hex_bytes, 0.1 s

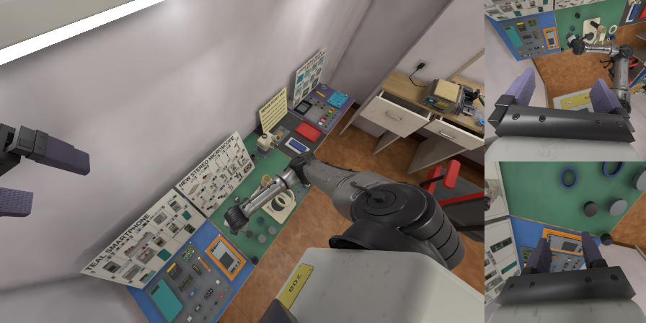R -26 806 79, -3 100 -5, 97 1 -26, 53. L -277 218 79, 27 96 5, 82 -26 51, 94. Base. Camera 971, 0 89 46, 100 0 0

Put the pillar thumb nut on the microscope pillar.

7AF8768DD7F081A5FA70C800800800800800800000800800800
